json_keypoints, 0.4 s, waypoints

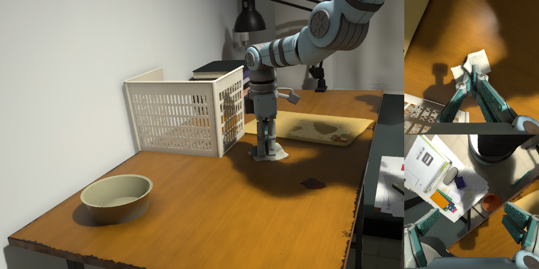R 454 -212 150, 0 0 -100, 0 100 0, 120. L 447 316 18, 0 0 -100, -94 35 0, 2. Camera -419 757 395, 90 -29 -32, -33 -94 -10
{"right": {"points": [453.9, -212.3, 270.4, 453.9, -282.2, 150.4, 453.9, -142.3, 150.4]}, "left": {"points": [447.1, 316.1, 138.2, 436.8, 320.0, 18.2, 457.6, 312.2, 18.2]}}

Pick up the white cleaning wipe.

{"right": {"points": [454.2, -211.7, 270.3, 454.2, -281.8, 150.4, 454.2, -141.8, 150.3]}, "left": {"points": [442.4, 316.0, 150.0, 432.9, 319.5, 30.0, 451.8, 312.3, 30.0]}}
